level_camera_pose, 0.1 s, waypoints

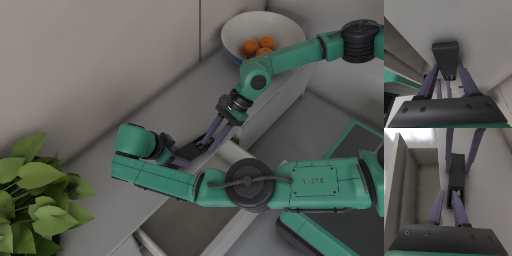R 34 777 507, -52 76 -39, -60 0 80, 22. L -48 788 474, 42 85 32, -60 0 80, 47. Camera 1069, -2 81 59, 100 2 0
R509694377448576461440500580022 L488697368542585532440500580047

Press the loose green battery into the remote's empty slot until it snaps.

R509695376448576460439500580022 L488697368542585531440500580037
